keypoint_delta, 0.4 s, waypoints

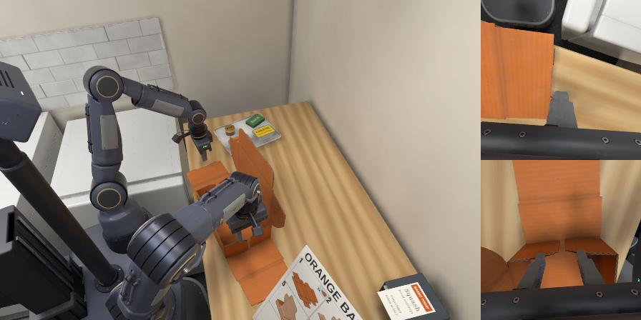R -28 846 511, 2 100 0, -90 2 -43, 47. L -200 898 896, 0 100 0, -43 0 90, 0. Base. Camera 933, -4 72 70, 100 6 0

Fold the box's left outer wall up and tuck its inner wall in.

R502510500501501501493500498 L504522495497499500497499500 B500500500
